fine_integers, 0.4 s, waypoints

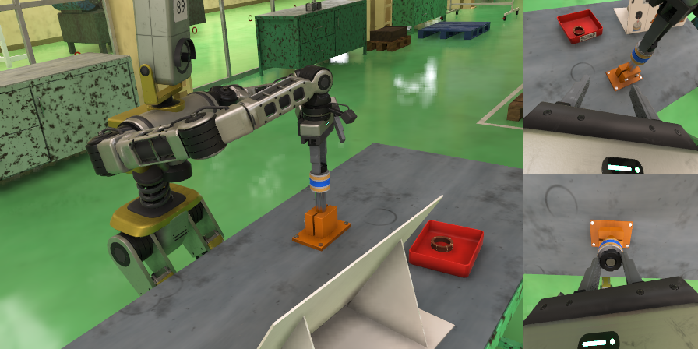R 476 49 195, 0 0 -100, 16 -99 0, 37. L 428 193 201, 56 -50 -66, -67 -74 0, 72. Base. Camera 990 -915 663, -53 74 -40, 83 55 -9
47601,4858,19503,-31275,-2442,8,3681,42753,19313,20138,24463,-9375,11100,7212,0,0,0

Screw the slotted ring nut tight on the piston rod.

47607,4858,19504,-29785,10024,90,126,42753,19303,20139,24465,-9376,11099,7212,-5,-1,0
